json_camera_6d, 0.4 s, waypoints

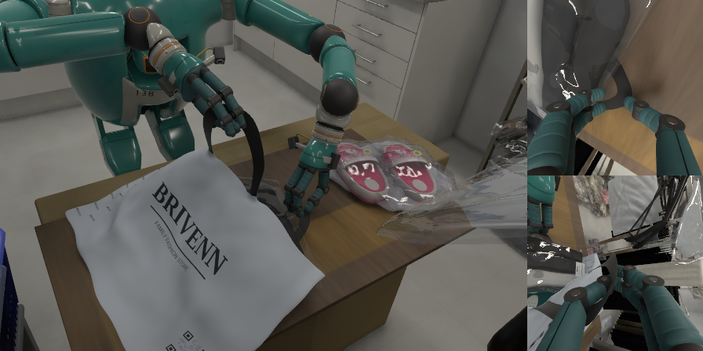R -49 -81 695, 67 72 -19, 19 -41 -89, 0, tips 0 0 144, 12 1 145, -12 -1 146. L 81 66 901, -28 92 27, 68 -1 73, 24, tips 0 21 145, 12 -21 146, -12 -20 146. Camera 618, 6 -79 -60
{"right": {"position": [-0.049, -0.081, 0.695], "rotation": [0.714, -0.562, 0.417, 0.194, -0.414, -0.889], "gripper": 0.000, "thumb": [0.000, 0.000, 0.144], "index": [0.012, 0.001, 0.145], "middle": [-0.012, -0.001, 0.146]}, "left": {"position": [0.081, 0.066, 0.901], "rotation": [-0.678, -0.388, 0.624, 0.681, -0.014, 0.732], "gripper": 0.024, "thumb": [0.000, 0.021, 0.145], "index": [0.012, -0.021, 0.146], "middle": [-0.012, -0.020, 0.146]}}

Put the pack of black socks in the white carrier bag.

{"right": {"position": [-0.049, -0.081, 0.695], "rotation": [0.714, -0.562, 0.418, 0.195, -0.414, -0.889], "gripper": 0.000, "thumb": [0.000, 0.023, 0.128], "index": [0.012, -0.018, 0.135], "middle": [-0.012, -0.021, 0.134]}, "left": {"position": [0.083, 0.068, 0.904], "rotation": [-0.678, -0.388, 0.624, 0.682, -0.017, 0.731], "gripper": 0.030, "thumb": [0.000, 0.027, 0.147], "index": [0.012, -0.020, 0.146], "middle": [-0.012, -0.020, 0.146]}}
